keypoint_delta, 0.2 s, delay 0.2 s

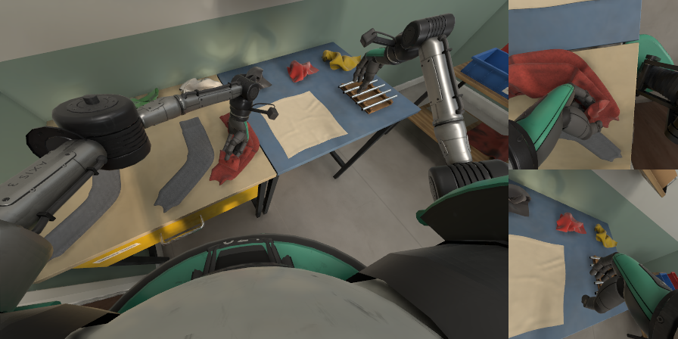R 361 371 529, 0 100 0, 12 0 99, 44, tips 16 17 124, 21 76 125, 4 76 125, -13 76 122, -28 78 109. L -77 493 307, -48 47 -74, -25 -88 -40, 28, tips 15 -27 124, 21 -67 125, 4 -75 125, -13 -67 122, -28 -69 109. Base. Head -8 57. Camera 1319, 1 88 47, 100 -1 0

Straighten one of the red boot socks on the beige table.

R500500500500500504499500496t500500500i500499500m500500500r500500500l500499500 L510472517500507500510524516t500507500i500493500m500498500r500492500l500493500 B500500500
